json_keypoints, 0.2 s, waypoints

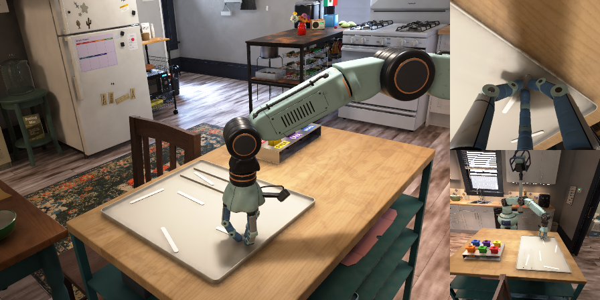R 465 513 19, 2 1 -100, -8 100 0, 10, tips 0 -12 147, 12 7 146, -11 7 147. Base. Camera -38 1077 574, 64 -66 -40, -74 -67 -6
{"arm": {"points": [462.4, 512.3, 138.7, 466.2, 498.0, 18.7, 463.7, 527.9, 18.8], "thumb": [0.0, -12.2, 146.6], "index": [11.8, 7.1, 146.4], "middle": [-11.1, 6.8, 146.8]}, "base": [0.0, 0.0, 0.000]}

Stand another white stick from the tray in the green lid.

{"arm": {"points": [462.3, 513.0, 132.7, 465.7, 501.3, 12.7, 463.7, 526.3, 12.8], "thumb": [0.0, -13.2, 146.6], "index": [7.8, 4.1, 146.4], "middle": [-11.1, 5.8, 146.8]}}
